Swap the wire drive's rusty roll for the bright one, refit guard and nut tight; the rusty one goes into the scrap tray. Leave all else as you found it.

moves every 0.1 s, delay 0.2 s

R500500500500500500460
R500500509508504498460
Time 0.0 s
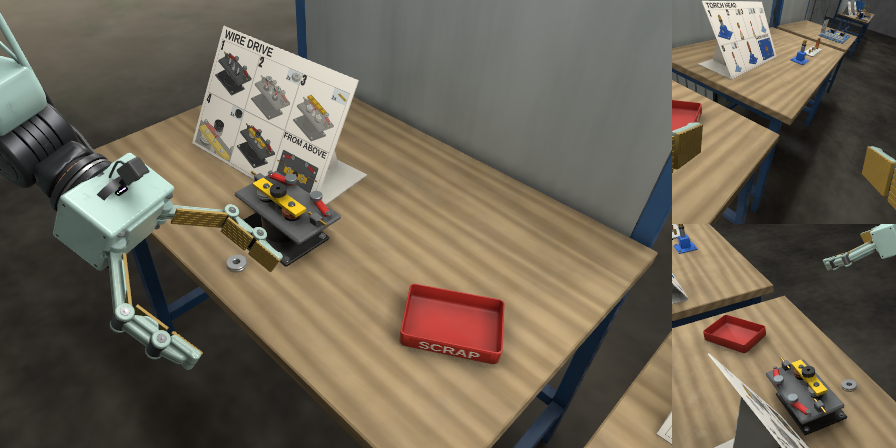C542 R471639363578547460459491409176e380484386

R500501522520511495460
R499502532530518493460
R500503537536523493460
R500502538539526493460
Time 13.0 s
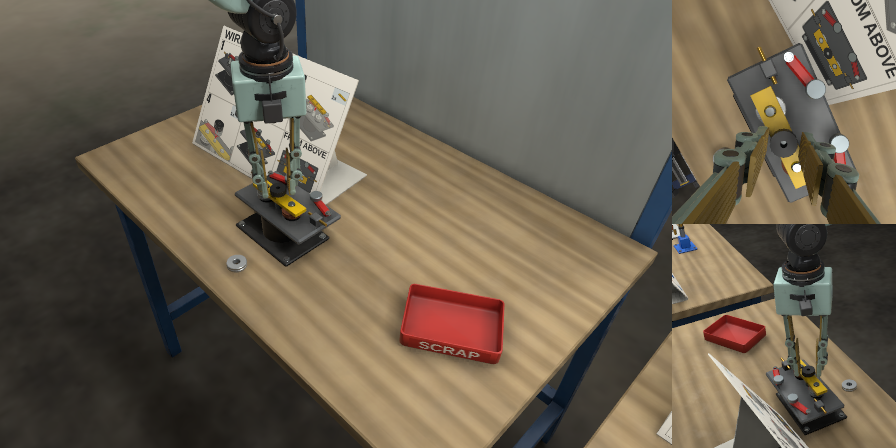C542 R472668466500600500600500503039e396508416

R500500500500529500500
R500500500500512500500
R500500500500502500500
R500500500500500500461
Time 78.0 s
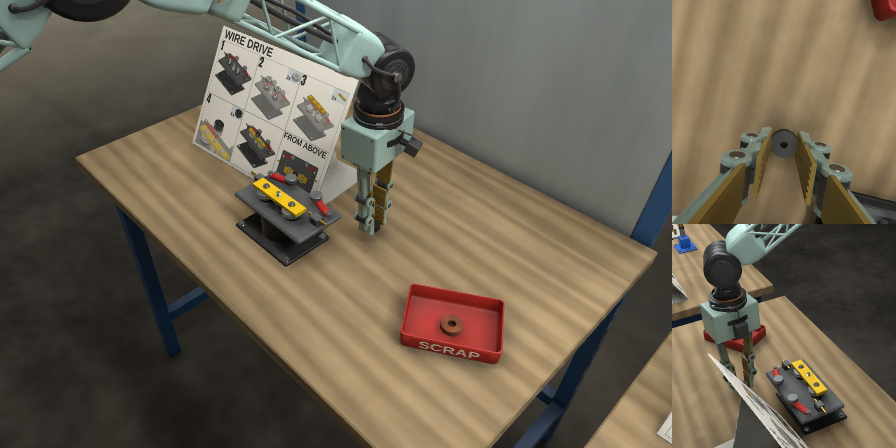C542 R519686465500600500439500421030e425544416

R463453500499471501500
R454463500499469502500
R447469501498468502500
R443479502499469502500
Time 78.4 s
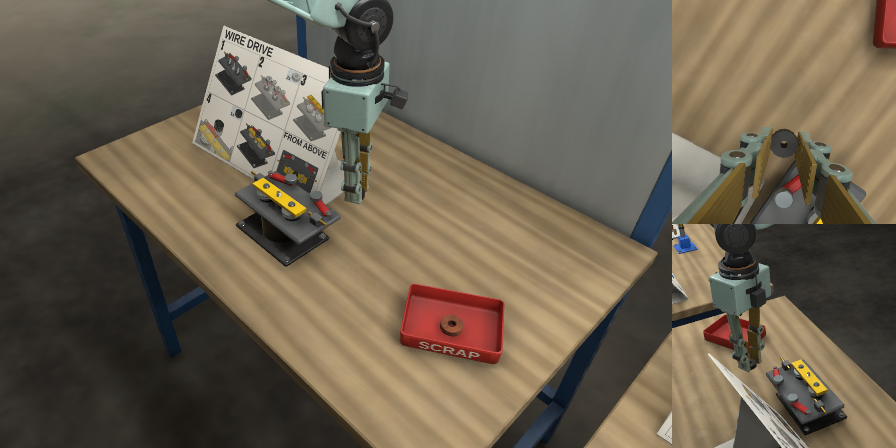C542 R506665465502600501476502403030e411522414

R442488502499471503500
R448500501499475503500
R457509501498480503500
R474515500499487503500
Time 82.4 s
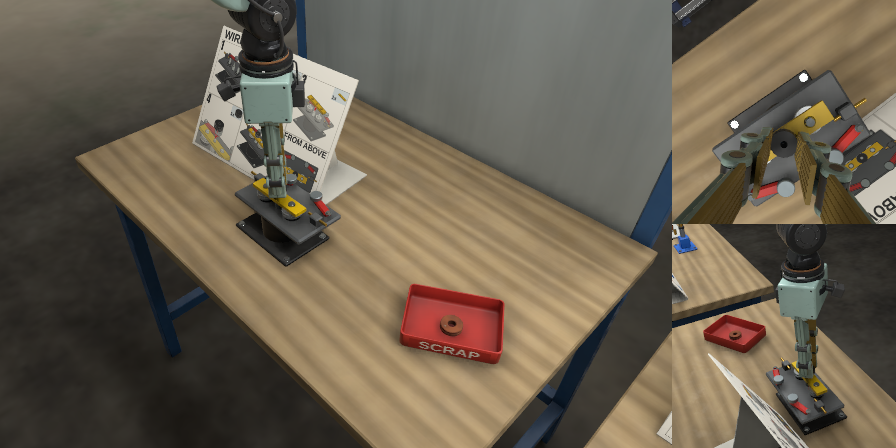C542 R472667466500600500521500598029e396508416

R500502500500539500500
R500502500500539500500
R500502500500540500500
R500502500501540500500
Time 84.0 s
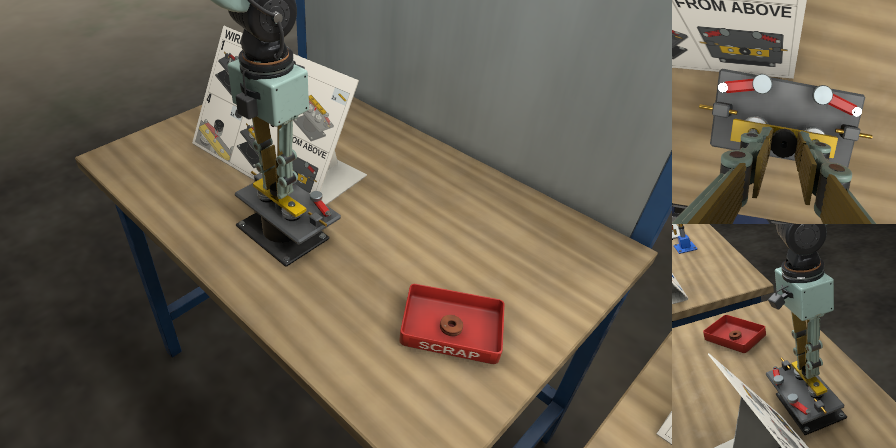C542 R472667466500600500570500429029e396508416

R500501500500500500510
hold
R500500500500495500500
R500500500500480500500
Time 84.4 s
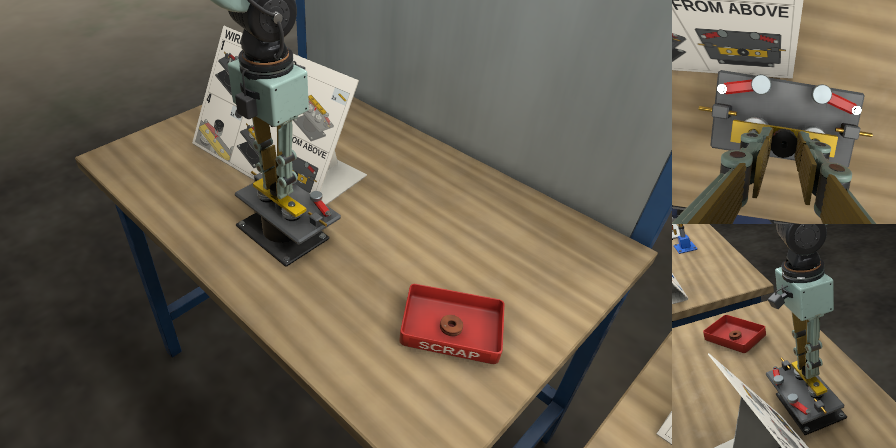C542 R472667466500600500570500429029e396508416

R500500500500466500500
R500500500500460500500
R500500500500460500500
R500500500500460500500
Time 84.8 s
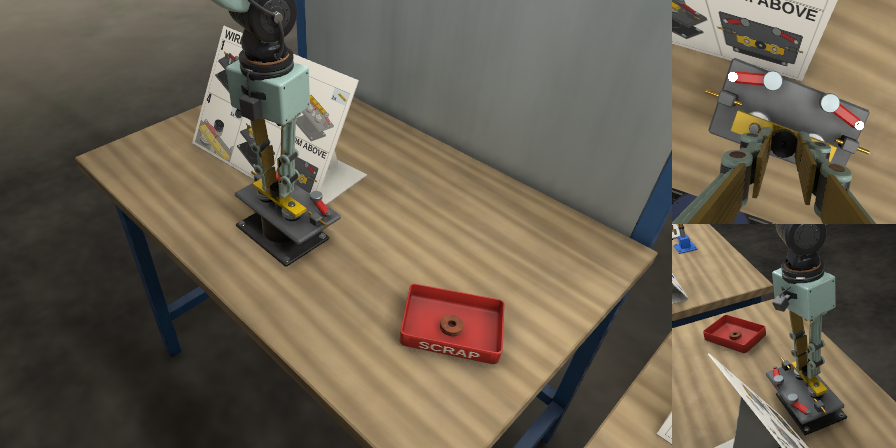C542 R472667466500600500591500458037e396508416

R500500500500460500500
R500500500500460500500
R500499500500461500500
R500499500500461500500
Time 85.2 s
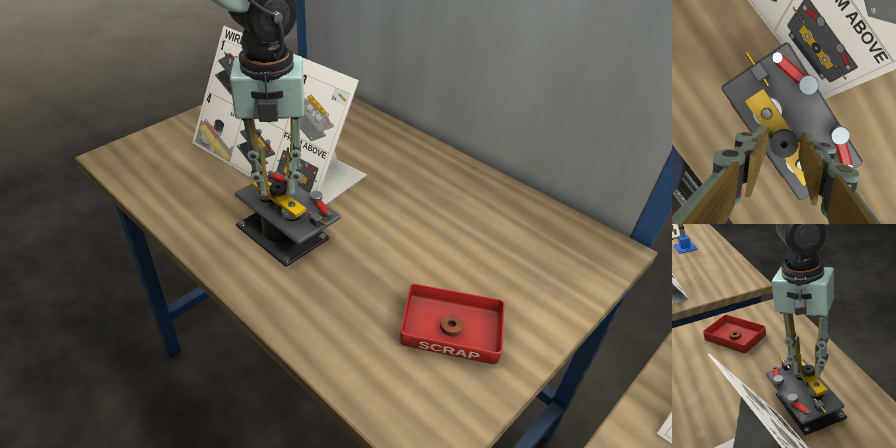C542 R472667466500600500596500527040e396508416

R500500500500461500500
R500501500500460500500
R500500500500460500500
R500500500500460500500
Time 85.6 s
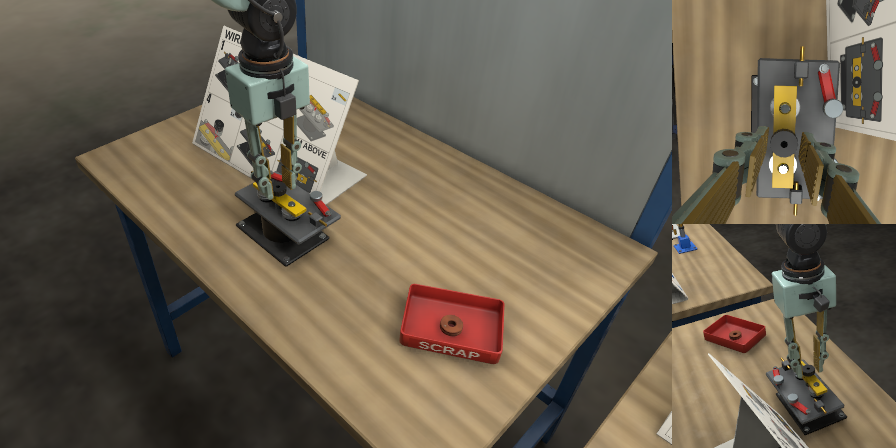C542 R472667466500600500569500572040e396508416

R500500500500461500500
R500500500500461500500
R500500500500460500500
R500500500500460500500
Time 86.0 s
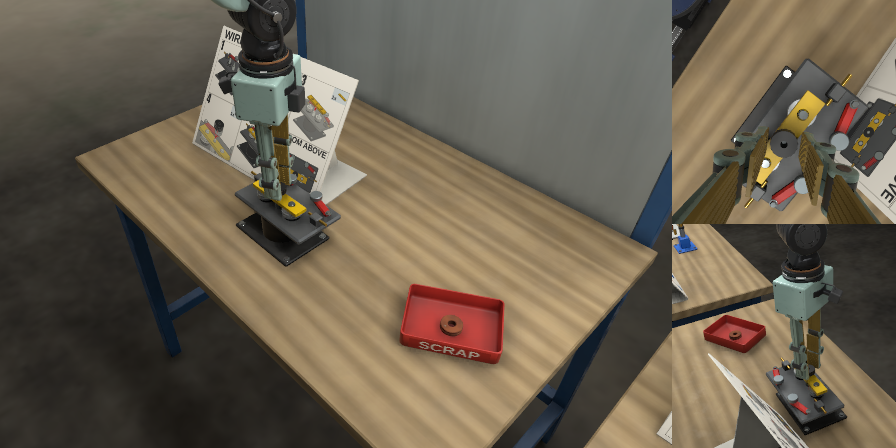C542 R472667466500600500507500600040e396508416

R500500500500461500500
R500500500500461500500
R500500500500460500500
R500500500500460500500
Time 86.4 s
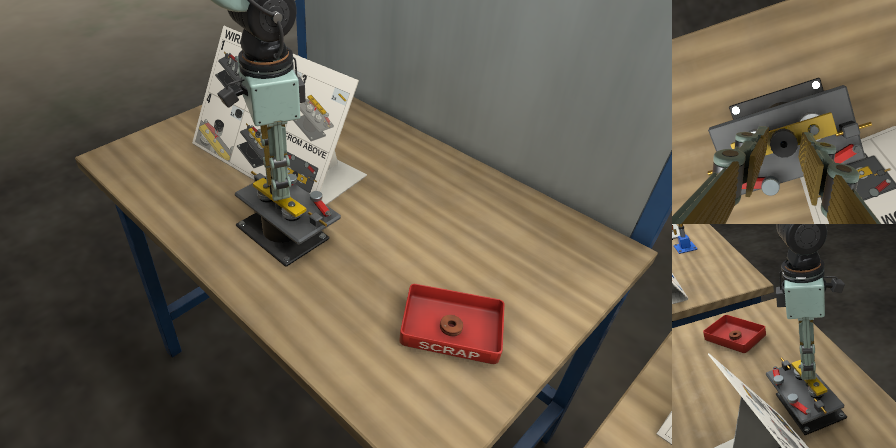C542 R472667466500600500455500589040e396508416

R500500500500460500500
R500500500500461500500
R500500500500461500500
R500500500500460500500
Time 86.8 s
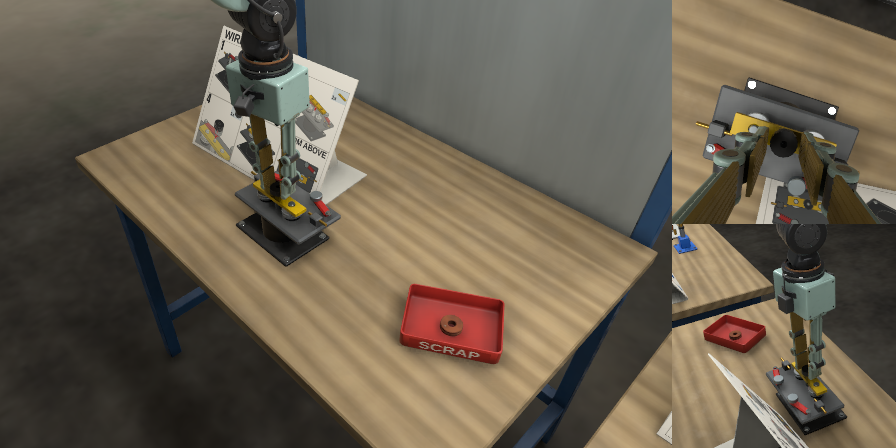C542 R472667466500600500408500540040e396508416

R501500500500461500500
R500500500500461500500
R500500500500460500500
R500500500500460500500
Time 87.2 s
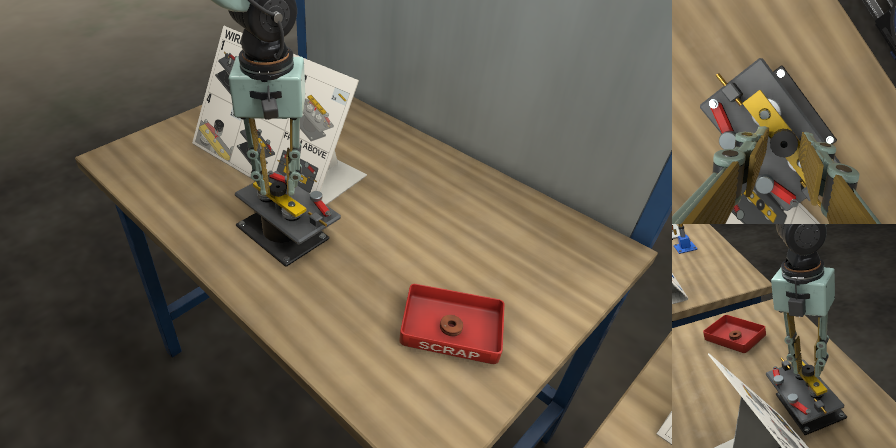C542 R472667466500600500402500480040e396508416

R500500500500460500500
R500500500500461500500
R500500500500461500500
R500500500500460500500
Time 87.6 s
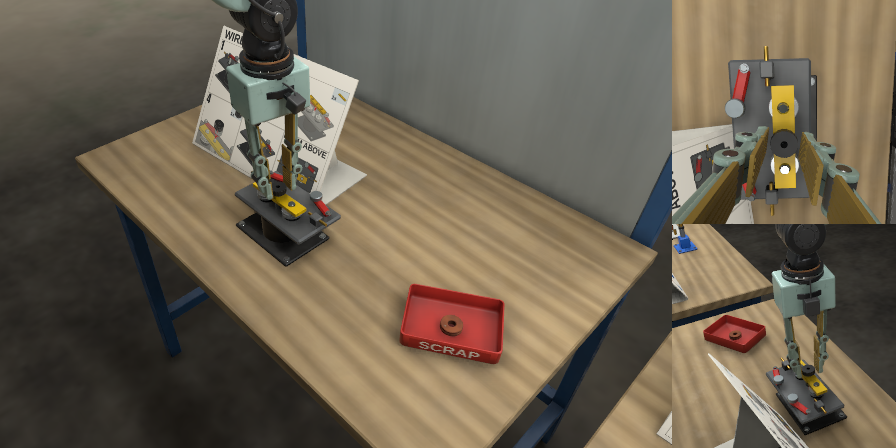C542 R472667466500600500427500432040e396508416

R500500500501461500500
R500500500501461500500
R500500500500470500500
R500500500500486500500
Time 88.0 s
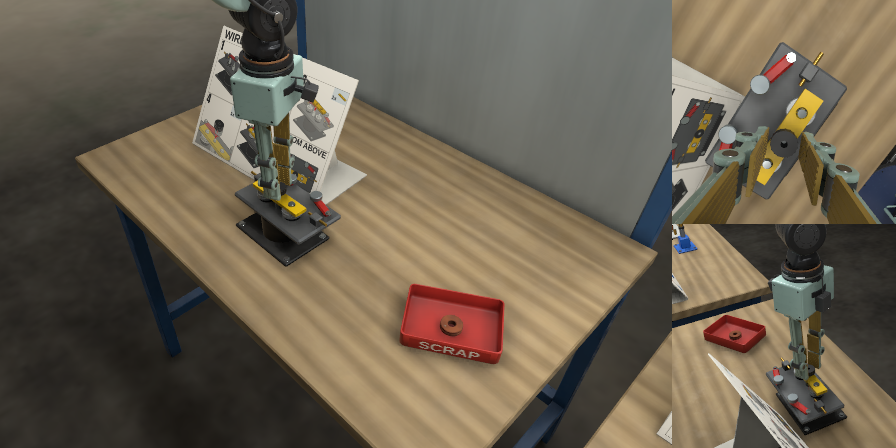C542 R472667466500600500479500402040e396508416

R500500500500497500500
hold
R500500500500501500460
hold
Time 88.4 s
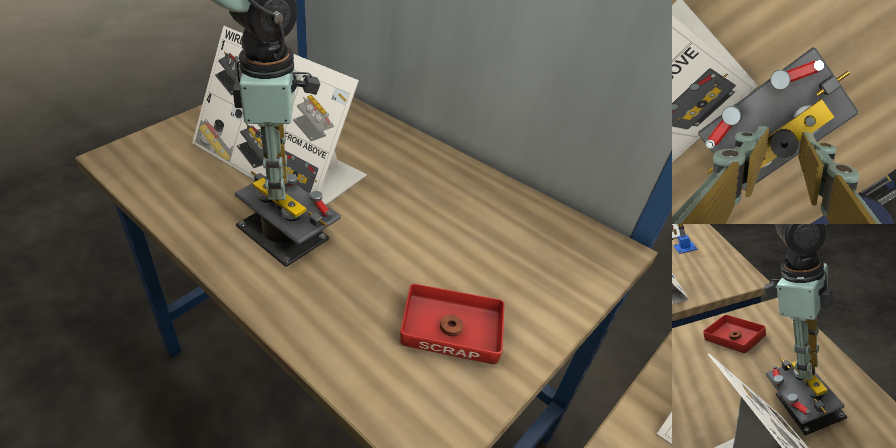C542 R472667466500600500499500400040e396508416

R500500500500500500500
R500500500
hold
hold
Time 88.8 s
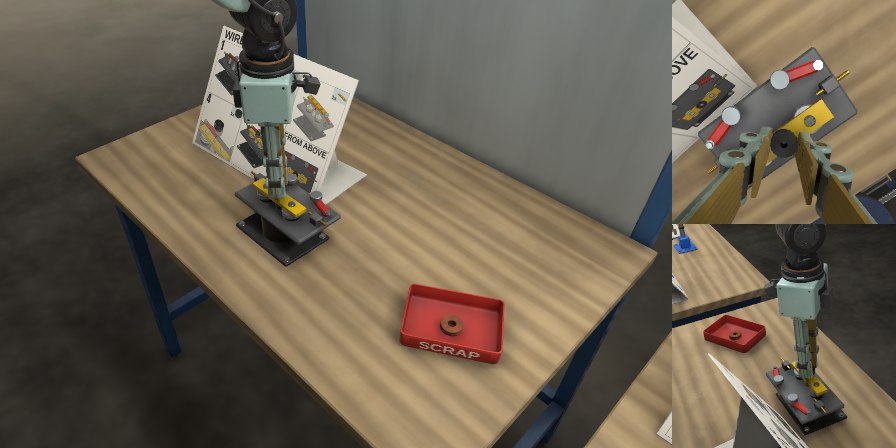C542 R472667466500600500499500400031e396508416

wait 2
R500500500500517500500
R500500500500534500500
R500500500500540500500
R500500500500540500500
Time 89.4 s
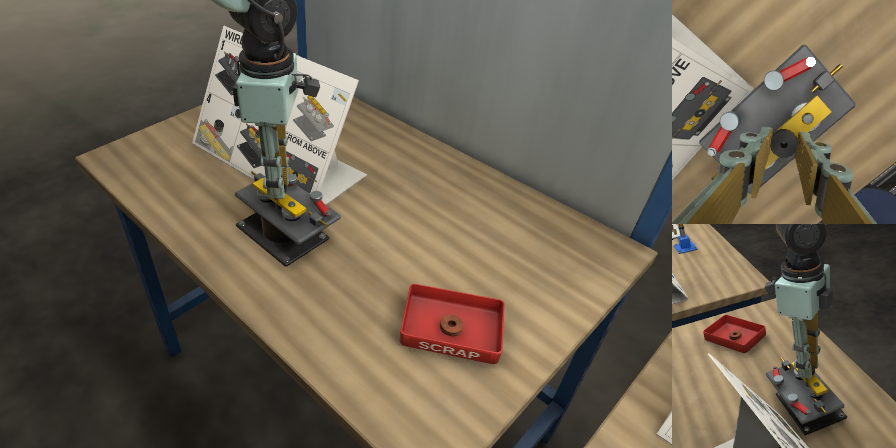C542 R472667466500600500473500404031e396508416

R500500500500540500500
R500500500500539500500
R500500500500540500500
R500500500500540500500
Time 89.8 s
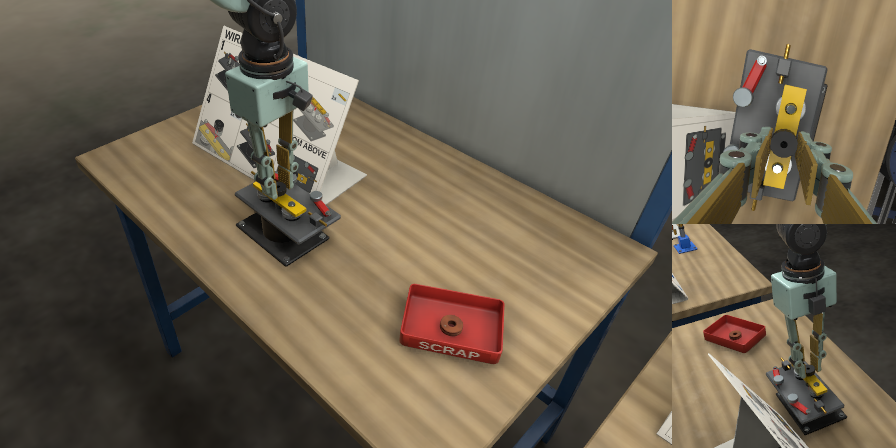C542 R472667466500600500423500437031e396508416

R500500500500540500500
R500500500500540500500
R500500500500540501500
R500500500500539501500
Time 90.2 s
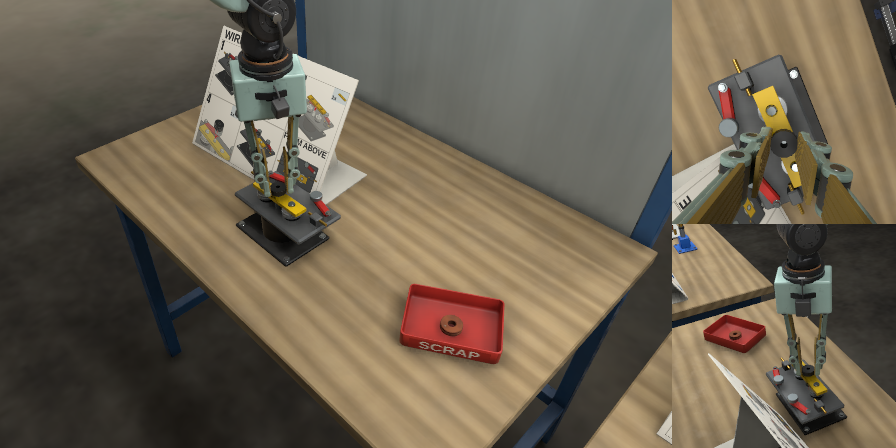C542 R472667466500600500400500494031e396508416

R500500500500539500500
R500500500500540500500
R500500500500540501500
R500500500500540501500
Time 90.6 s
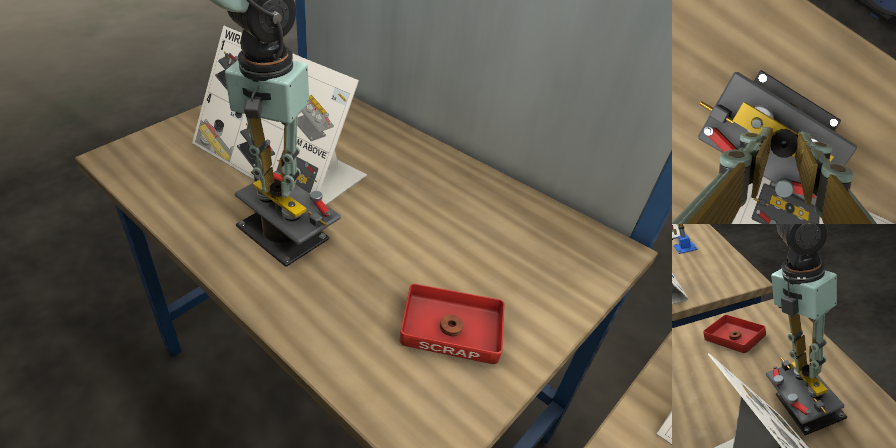C542 R472667466500600500415500552031e396508416

R500500500500540500500
R500500500500540500500
R500500500500540500500
R500500500500539500500
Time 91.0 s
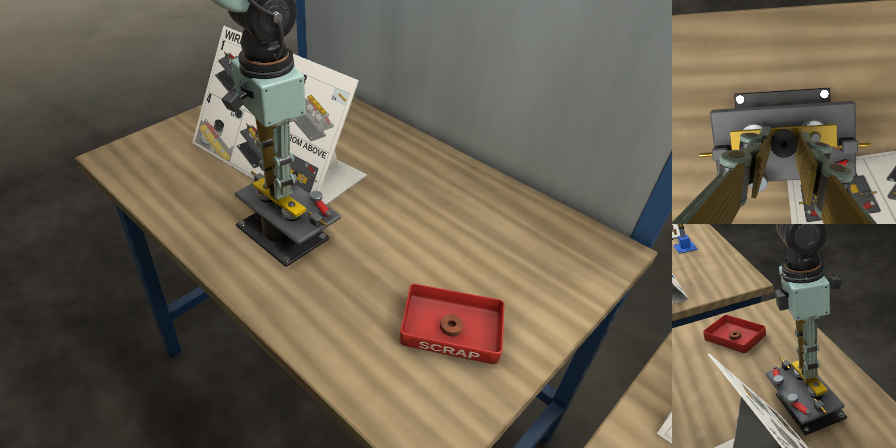C542 R472667466500600500468500595031e396508416

R500500500500540500500
R500500500500540500500
R500500500500539500500
R500500500500539500500
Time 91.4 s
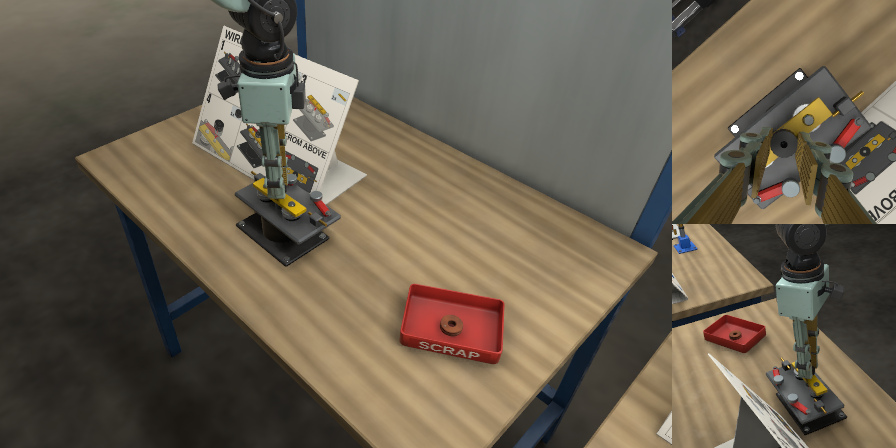C542 R472667466500600500529500596031e396508416

R500500500500540500500
R500500500500540500500
R500500500500540500500
R500500500500540500500
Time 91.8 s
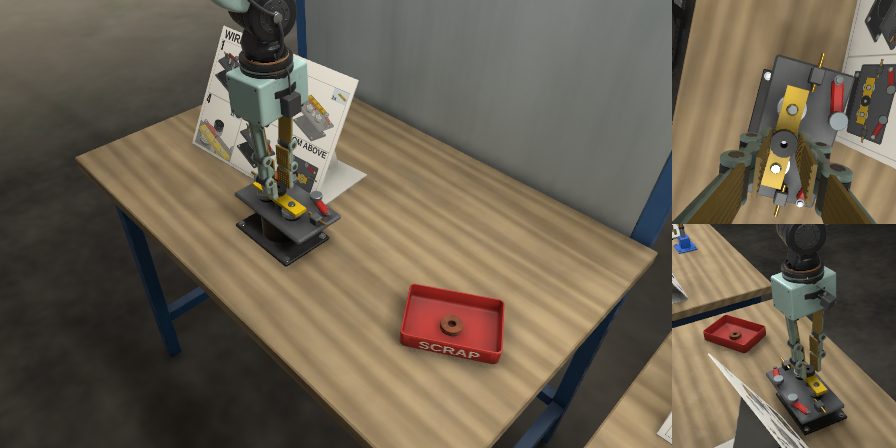C542 R472667466500600500579500561031e396508416

R500500500500540500500
R500500500500540500500
R500500500500540500500
R500500500500540500500
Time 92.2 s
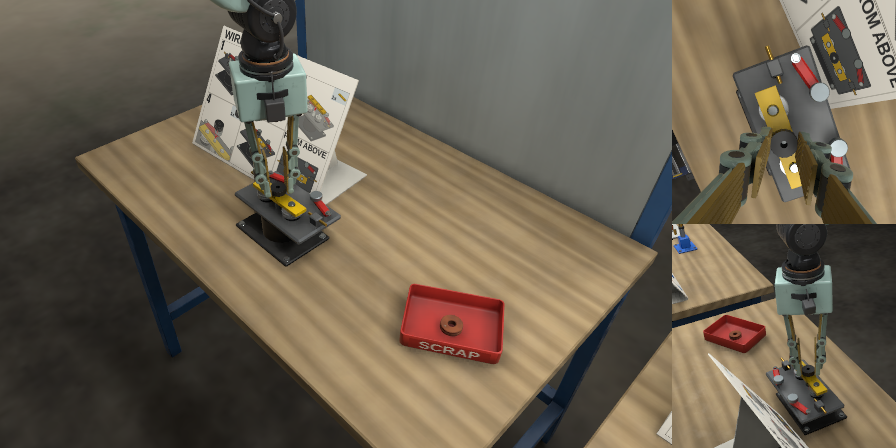C542 R472667466500600500600500504031e396508416

R500500500500539500500
R500500500500540500500
R500500500500540500500
R500500500500534500510
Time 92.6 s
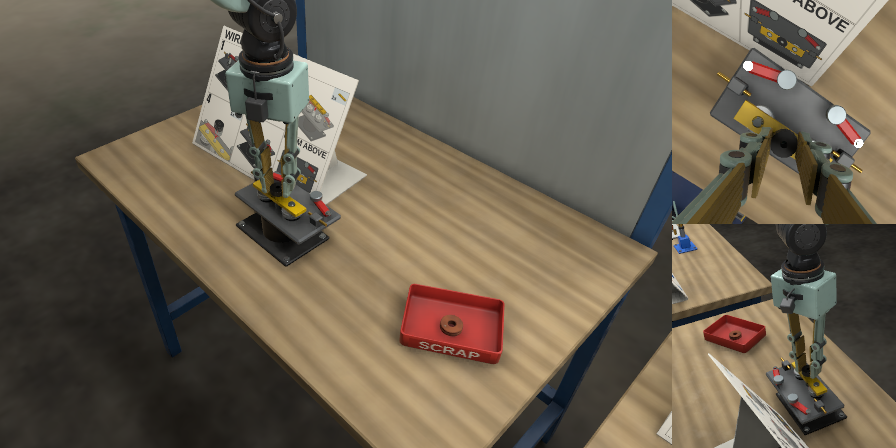C542 R472667466500600500584500445031e396508416

R500500500500518500509
hold
hold
R500500500500493500500
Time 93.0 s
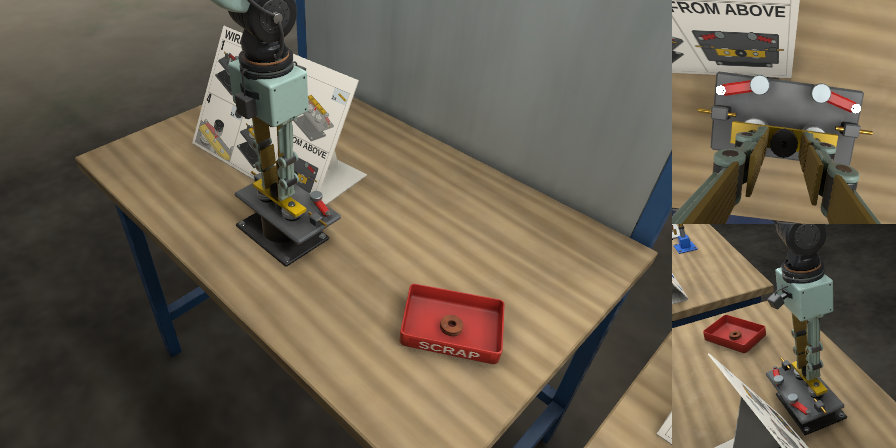C542 R472667466500600500568500427040e396508416

R500500500500477500500
R500500500500464500500
R500500500500460500500
R500500500501460500500
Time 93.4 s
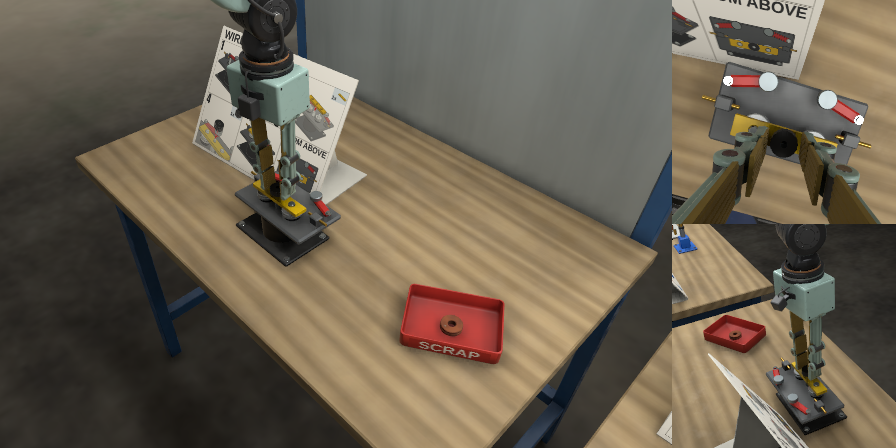C542 R472667466500600500591500459040e396508416

R500500500501461500500
R500500500500461500500
R500500500500460500500
R500500500500460500500
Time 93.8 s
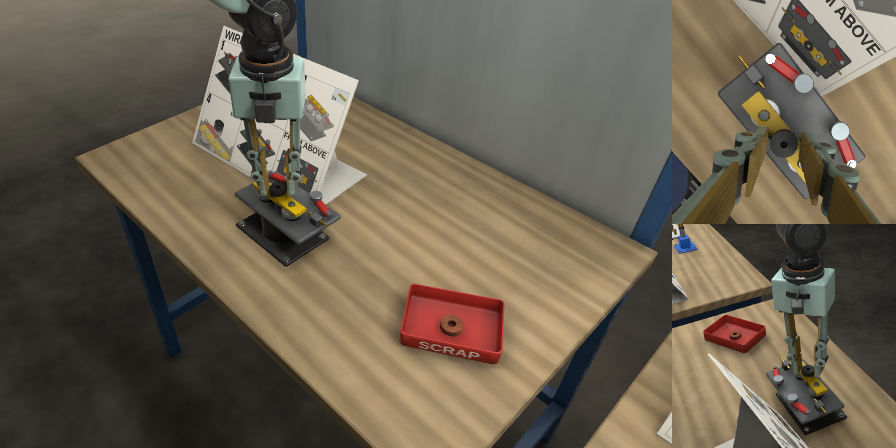C542 R472667466500600500599500511040e396508416

R500500499500461500500
R500500500500461500500
R500500500500460500500
R500500500500460500500
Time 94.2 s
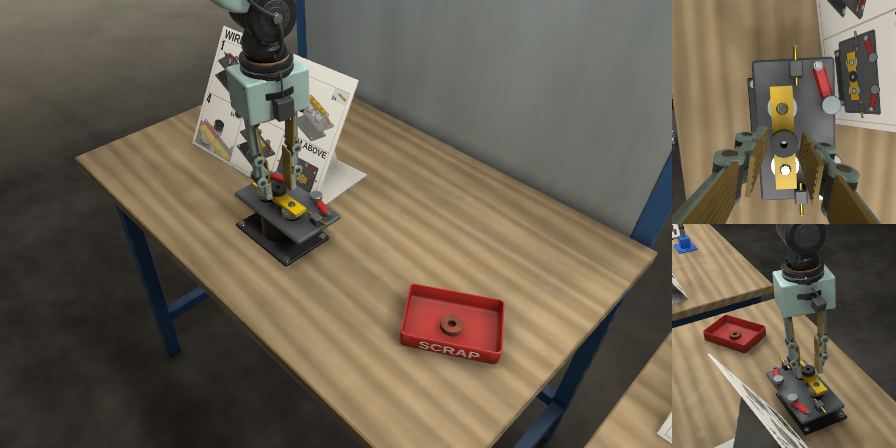C542 R472667466500600500575500566040e396508416

R500500500500460500500
R500500500500460500500
R500500500500461500500
R501500500500461500500
